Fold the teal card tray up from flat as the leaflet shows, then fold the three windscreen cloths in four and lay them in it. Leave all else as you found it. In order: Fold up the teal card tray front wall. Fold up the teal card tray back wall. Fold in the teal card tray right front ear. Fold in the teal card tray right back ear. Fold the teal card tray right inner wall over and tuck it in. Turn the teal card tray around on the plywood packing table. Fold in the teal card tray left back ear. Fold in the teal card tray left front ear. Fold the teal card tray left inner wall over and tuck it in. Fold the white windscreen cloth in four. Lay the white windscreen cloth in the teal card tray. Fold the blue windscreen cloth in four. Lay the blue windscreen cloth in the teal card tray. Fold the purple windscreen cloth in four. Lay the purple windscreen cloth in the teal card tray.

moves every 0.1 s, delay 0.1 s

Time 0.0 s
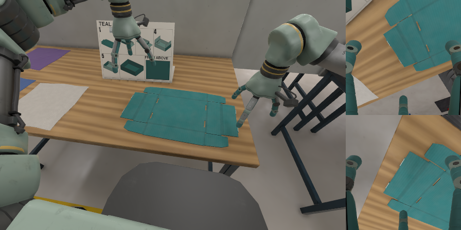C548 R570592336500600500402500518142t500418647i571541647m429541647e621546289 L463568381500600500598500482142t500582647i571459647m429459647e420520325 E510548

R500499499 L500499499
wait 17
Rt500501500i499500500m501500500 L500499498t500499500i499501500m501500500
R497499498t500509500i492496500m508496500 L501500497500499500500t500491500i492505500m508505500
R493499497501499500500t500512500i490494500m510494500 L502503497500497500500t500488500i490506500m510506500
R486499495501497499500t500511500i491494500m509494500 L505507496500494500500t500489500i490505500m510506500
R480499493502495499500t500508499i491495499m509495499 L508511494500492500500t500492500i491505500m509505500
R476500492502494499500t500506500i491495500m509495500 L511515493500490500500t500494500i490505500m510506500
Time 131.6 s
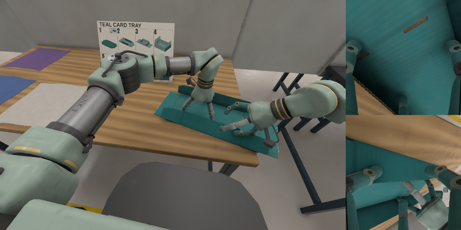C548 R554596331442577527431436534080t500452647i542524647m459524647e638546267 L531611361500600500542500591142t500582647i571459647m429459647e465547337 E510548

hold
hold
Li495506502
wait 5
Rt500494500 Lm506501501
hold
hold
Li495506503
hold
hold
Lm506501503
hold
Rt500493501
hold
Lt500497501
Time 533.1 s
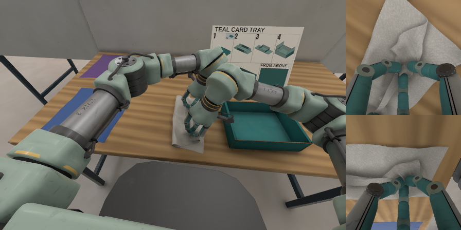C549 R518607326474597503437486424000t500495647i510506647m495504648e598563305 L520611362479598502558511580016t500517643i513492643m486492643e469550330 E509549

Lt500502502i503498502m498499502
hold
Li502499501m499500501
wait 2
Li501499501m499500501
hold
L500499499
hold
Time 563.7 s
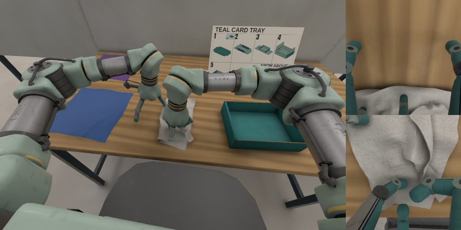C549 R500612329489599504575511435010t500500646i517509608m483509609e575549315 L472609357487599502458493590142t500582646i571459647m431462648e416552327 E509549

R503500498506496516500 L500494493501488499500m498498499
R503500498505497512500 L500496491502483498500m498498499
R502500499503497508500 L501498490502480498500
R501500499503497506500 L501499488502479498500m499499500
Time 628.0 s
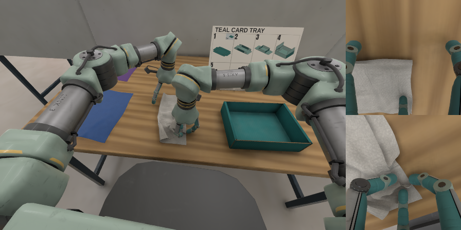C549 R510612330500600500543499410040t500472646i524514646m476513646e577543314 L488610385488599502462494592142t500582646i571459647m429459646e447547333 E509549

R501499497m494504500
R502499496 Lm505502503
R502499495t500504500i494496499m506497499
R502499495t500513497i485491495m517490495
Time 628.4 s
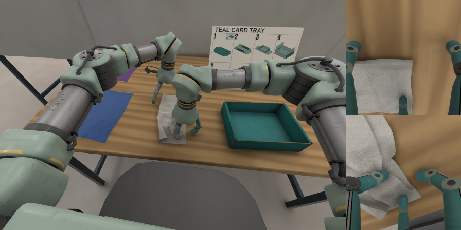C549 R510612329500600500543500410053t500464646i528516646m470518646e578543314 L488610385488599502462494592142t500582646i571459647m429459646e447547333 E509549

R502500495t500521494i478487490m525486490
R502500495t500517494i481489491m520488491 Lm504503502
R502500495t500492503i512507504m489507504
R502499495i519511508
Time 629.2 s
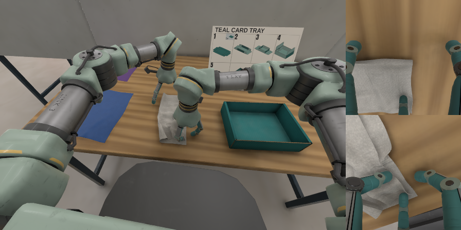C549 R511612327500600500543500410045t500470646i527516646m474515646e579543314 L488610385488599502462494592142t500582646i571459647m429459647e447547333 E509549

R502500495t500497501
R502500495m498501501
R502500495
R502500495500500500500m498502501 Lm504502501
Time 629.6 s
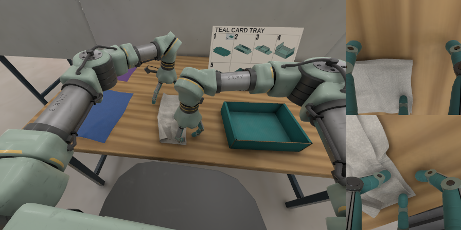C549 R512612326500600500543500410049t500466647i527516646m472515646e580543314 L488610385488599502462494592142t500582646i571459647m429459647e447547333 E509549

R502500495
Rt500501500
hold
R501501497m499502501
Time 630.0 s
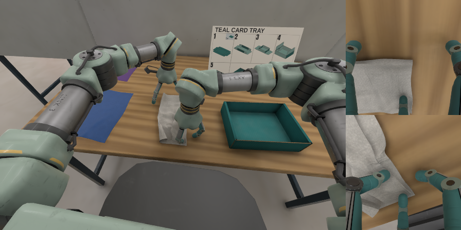C549 R512612325500600500543500410049t500466647i527516646m472516647e581543314 L488610385488599502462494592142t500582646i571459647m429459646e447547333 E509549

Rt500501500
Rt500501499
Rt500502499
hold
Rm499503501 Lm505503502
hold
Rt500500501
hold
L499499498m505502503
R500502499 L498495498
R500503499 L498488498
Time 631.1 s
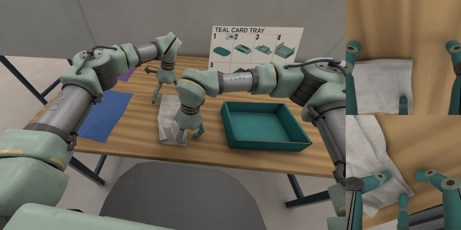C549 R512612324500600500543500410048t500468647i527516646m472516647e581543314 L488610385488599502462494592142t500582646i571459647m429459647e447547333 E509549

Rt500499499 L497481497
L496477496
R501503498 L496477495m498499499
Rt500499500 L494481492m496498498
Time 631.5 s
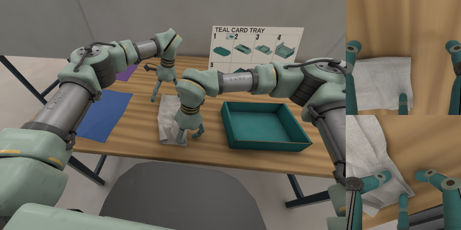C549 R512612324500600500543500410048t500468646i527516646m472516647e581543313 L487606385486599502462493592142t500582646i571459647m433461649e446543333 E509549

L492485487
Rm499503501 L489489478
L486491469e467500498
Rt500499501 L483492459
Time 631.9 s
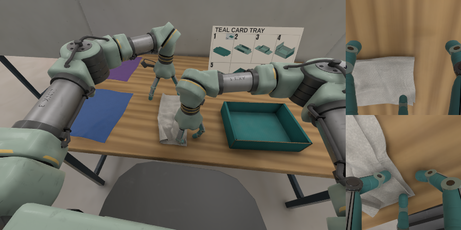C549 R512612324499600500543500410048t500468646i527516646m472516646e581543313 L485601381486599502462493592142t500582646i571459647m430459647e439541332 E509549

L481493451
L480494446
L479494442
Rt500499501 L480495440
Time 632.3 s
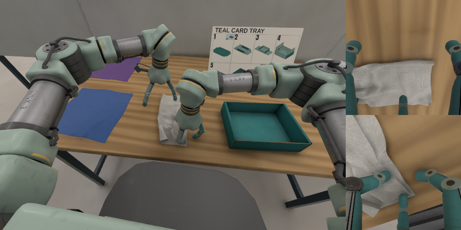C549 R512613324500600500543500410048t500468647i527516646m472516646e581544313 L480600367486599502462493592142t500582646i571459647m429459647e425541330 E509549

L481495441
L483497444
L486497448
L490499454
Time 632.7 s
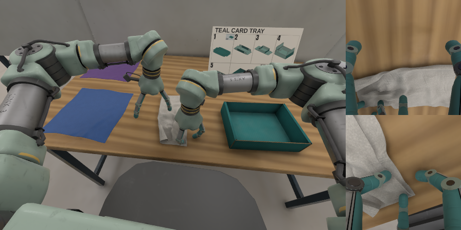C549 R512613325500600500543500410048t500468647i527516646m472516646e581544314 L474599350486599503462492592142t500582646i571459647m429459647e414542327 E509549

Rt500499500 L493501458
L495504461
L497506463
L498509466
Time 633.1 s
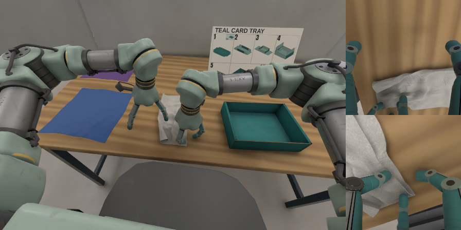C549 R512613325500600500543500410048t500468647i527516646m472516646e581544314 L472600337486599502462493592142t500582646i571459647m429459647e411544325 E509549

L499510470
L499512477
L499512484
L500514490
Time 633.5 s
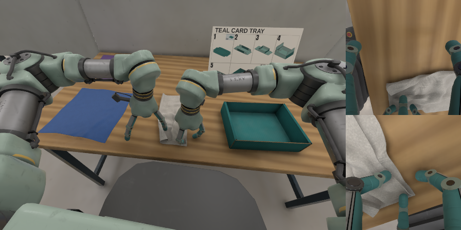C549 R512613325500600500543500410048t500468647i527516646m472516646e581544314 L471603329486599502462493592142t500582646i571459647m429459647e410547325 E509549

L500515494
Rt500498500 L500516496
L500515498
Rm498503501 L500511498
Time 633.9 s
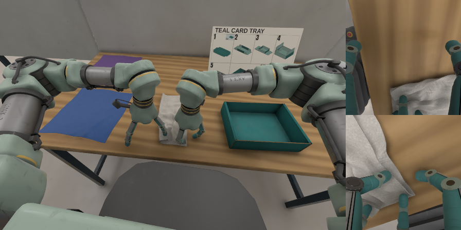C549 R512613325500600500543500410048t500468646i527516646m472516646e581544314 L471608327486599502462493592142t500582646i571459647m429459647e409550325 E509549

L499507499
L497504499
Rt500499501 L494500499
L491500499
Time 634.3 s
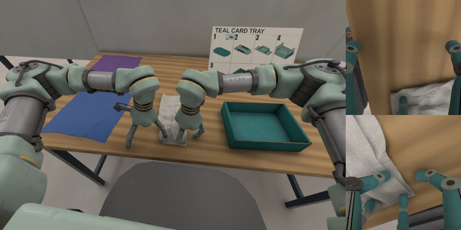C549 R513613325500600500543500410048t500468646i527516646m472516646e581544314 L471610327487599502462493592142t500582646i571459647m428458646e409552324 E509549

L488500500
Rm498503502 L487500500m503502501
L486499501
Rt500499500 L486499500m505503502
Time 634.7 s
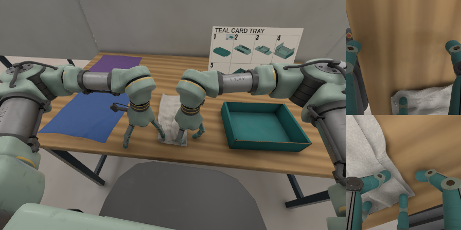C549 R512613325500600500543500410048t500468647i527516646m472516646e581544314 L467610327487599502462493592142t500582646i571459647m426458645e405552323 E509549

L487499500
L487499500
L488499500
L488499501
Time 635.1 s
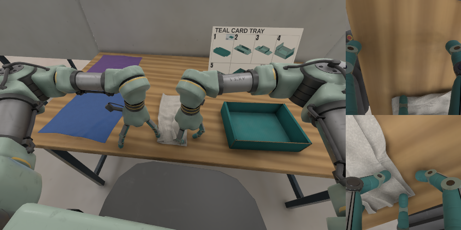C549 R512613325500600500543500410048t500468647i527516646m473516647e581544314 L463611327487599502462493592142t500582646i571459647m430460647e401551321 E509549

L488499501m499499500
L488499500
Rt500500501 L488499500
L489499500
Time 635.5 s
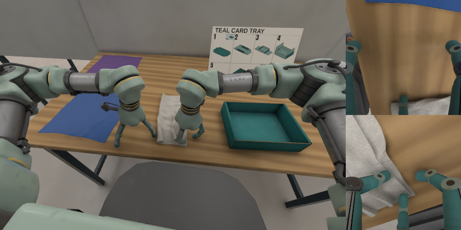C549 R513613325500600500543500410048t500468647i527516646m473516647e581544314 L459611328486599502462493592142t500582646i571459647m429459647e398551318 E509549

L490499500
L490499500
L491498500
Rt500499500 L491494501
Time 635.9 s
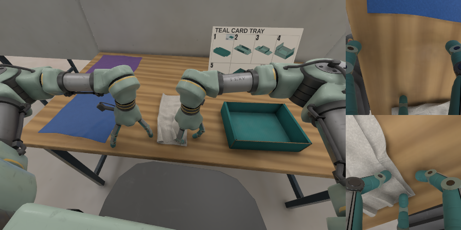C549 R513613325500600500543500410048t500468647i527516646m473516647e581544314 L456611328486599502462493592142t500582646i571459647m429459647e395550317 E509549

Rm497503501 L492489501
L493483502
Rt500499500 L495478503
L499478505
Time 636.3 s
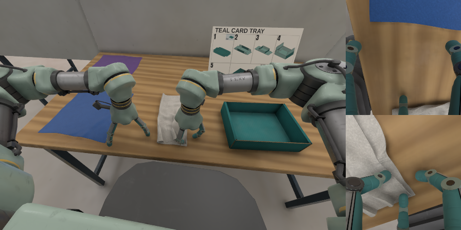C549 R513613325500600500543500410048t500468647i527516646m472516647e581544314 L453608329486599502462493592142t500582646i571459647m429459647e392548315 E509549

L502480507
L508483510
L512486512
L513489512
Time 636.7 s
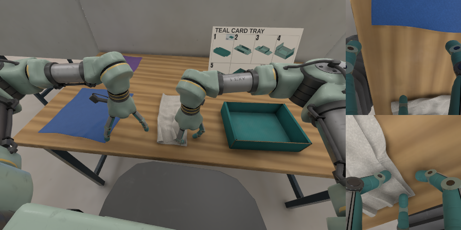C549 R513613325500600500543500410048t500468647i527516646m472516647e581544314 L454602331486599502462493592142t500582646i571459647m429459647e394544316 E509549

L511492510
L507495506
Rt500499500
hold
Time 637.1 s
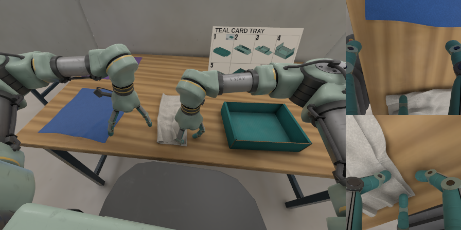C549 R513613325500600500543500410048t500468647i527516646m472516647e581544314 L457600334486599502462493592142t500582646i571459647m429459647e397543318 E509549

hold
Rm497502501 L501499499
hold
L502499499
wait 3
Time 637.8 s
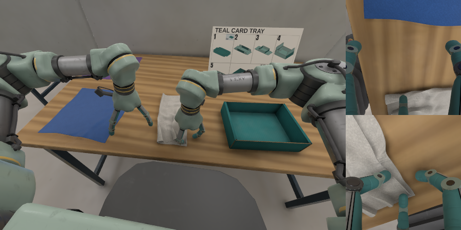C549 R513613325500600500543500410048t500468646i527516646m472516646e581544314 L457600334486599502462493592142t500582646i571459647m429459647e397543318 E509549

L501499499
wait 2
Rt500500501 L505499498
Rt500500501m497503502 L510499495
Rt500500501 L518499492
Rt500499500 L525500488
L530500487
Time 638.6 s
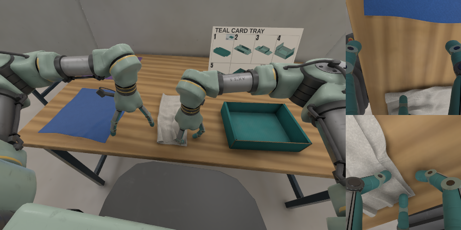C549 R513613325500600500543500410048t500468647i527516646m472516647e581543314 L460600333486599502462493592142t500582646i571459647m429459647e400544320 E509549

Rt500500499 L531501486
L530502487
L527503488
L523505490
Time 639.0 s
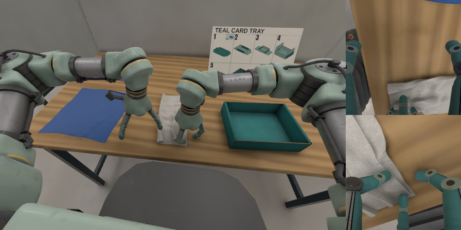C549 R513613325500600500543500410048t500468646i527516646m472516647e581544314 L469601329486599502462493592142t500582646i571459647m429459647e408545324 E509549

L520507492
L516512493
Rt500499501 L513515495
L509517496
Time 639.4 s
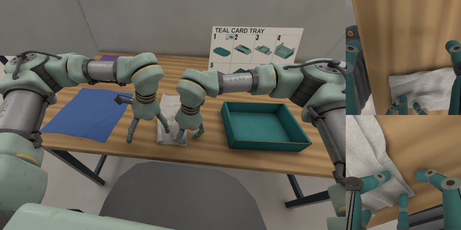C549 R512613325500600500543500410048t500468646i527516646m472516647e581544314 L475604327486599502462493592142t500582646i571459647m429459647e414548327 E509549

L505517497
Rm497503501 L502516497
L500513498
L499509498
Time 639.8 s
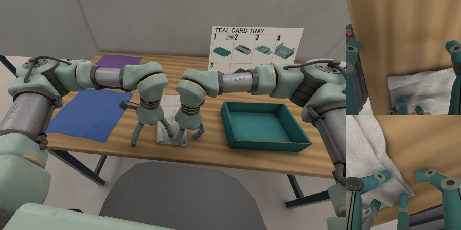C549 R512613325500600500543500410048t500468647i527516646m472516647e581544314 L476609327486599502462493592142t500582646i571459647m429459647e415551327 E509549

L498504499
L497501499
L495501499
L492500500m501501500
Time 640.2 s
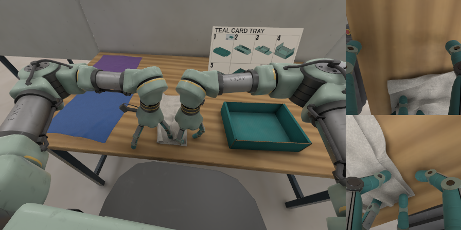C549 R512613325500600500543500410048t500468647i527516646m472516646e581544314 L476611326487599502462493592142t500582646i571459647m428458646e414552327 E509549

L490500500
L488500500
L487500500m504502501
L486500501m504502502
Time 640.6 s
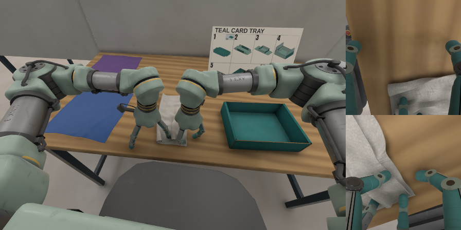C549 R512613325500600500543500410048t500468647i527516646m472516646e581544314 L473611327487599502462493592142t500582646i571459647m426458645e410552325 E509549

L485499501m505503502
L485499501
L485499501m505503503
Rm498503502 L486500501m505503503
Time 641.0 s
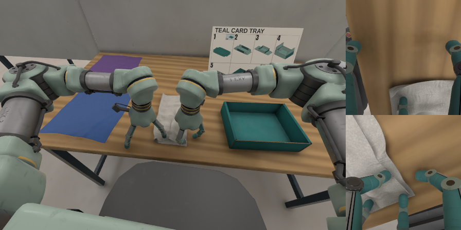C549 R512613325500600500543500410048t500468647i527516646m472516646e581544314 L469611327487599502462493592142t500582646i571459647m428458646e406552323 E509549

L486500501
L487500500m506503503
L487500500
L487500500m507504503
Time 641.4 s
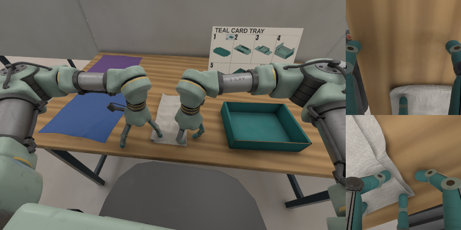C549 R512613325499600500543500410048t500468647i527516646m472516647e581544314 L465611328487599502462493592142t500582646i571459647m427458646e402551321 E509549

Rm498503501 L487500500m507504503
L487500500m508504503
L487500500
L487500500m508504503
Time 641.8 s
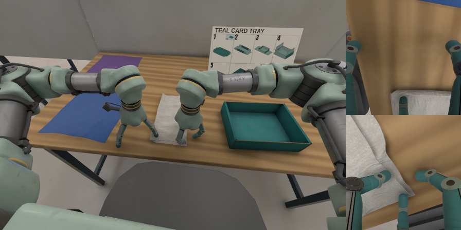C549 R512613325499600500543500410048t500468647i527516646m472516647e581544314 L461611328487599502462493592142t500582646i571459647m427458646e398551319 E509549

L487500500
Rm499504501 L488500499m509504503
L488500499
L488500499
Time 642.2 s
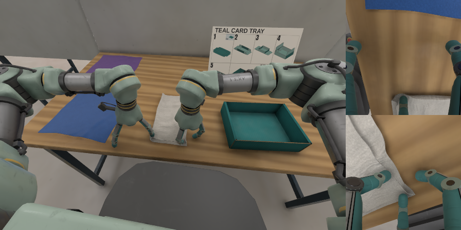C549 R512613325499600500543500410048t500468647i527516646m472516647e581544314 L457611328487599502462493592142t500582646i571459647m429459647e395551317 E509549

L489501500
L490500500m505502502
Rt500499500 L491499500m500500501
L492494501m499500500
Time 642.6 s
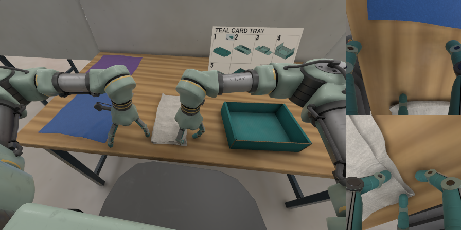C549 R513613325500600500543500410048t500468647i527516646m472516647e581544314 L454611328487599502462493592142t500582646i571459647m433460648e392550315 E509549

L492489501
L494482502m499500500
L495478503m498499499
L499478505m497499499
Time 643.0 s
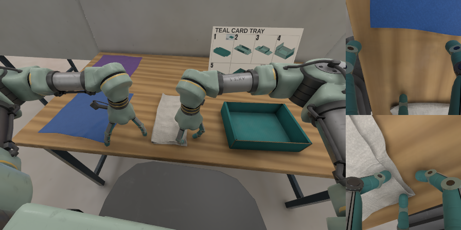C549 R513613325500600500543500410048t500468646i527516646m472516647e581544314 L451608329486599502462493592142t500582646i571459647m431460648e391548313 E509549

L502480507m498499499
L508483510
L512486512
L513489512
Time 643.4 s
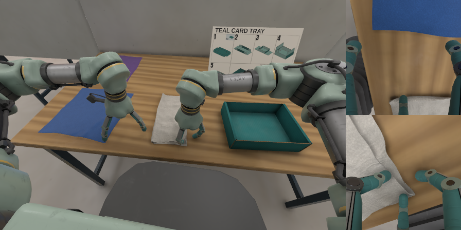C549 R513613325500600500543500410048t500468646i527516646m472516647e581544314 L452602331486599502462493592142t500582646i571459647m429459647e392544315 E509549

Rm499503501 L511492510
L508495506
hold
hold
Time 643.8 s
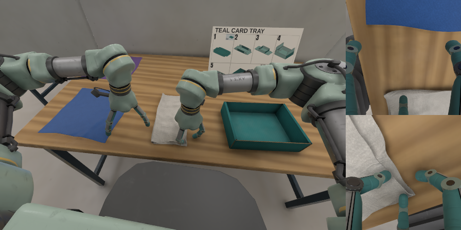C549 R512613325500600500543500410048t500468646i527516646m472516647e581544314 L455600334486599502462493592142t500582646i571459647m429459647e395543316 E509549

hold
hold
R501502498t500492500i506503500m492506501 L501499499500501500500t500491500i493504500m507504500
R501500498t500491500m491507501 L503498499500503500500t500487500i490506500m510506500
R501498498t500490500i505503500m490508501 L505498498499507499500t500488500i491506500m510505500
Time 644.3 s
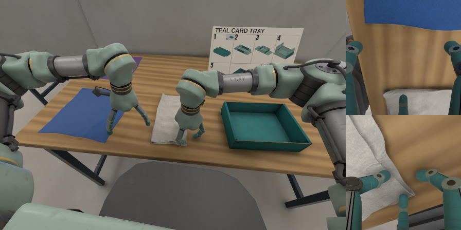C549 R513613325500600500543500410055t500463646i531518647m470517646e581544314 L455600335486599502463493593133t500574647i564462647m435463647e395543317 E509549

R501495498m491507501 L507497498499510499500t500492499i491505499m509505499
R500492498 L508497497498513498500t500494500i491505500m509505500
R500490499t500501500i498499500m499500500 L510497497498514498500t500495500i491505500m509506500
R501491499t500509499i489494497m513491497 L511497497498515498500t500495500i490506500m510506500
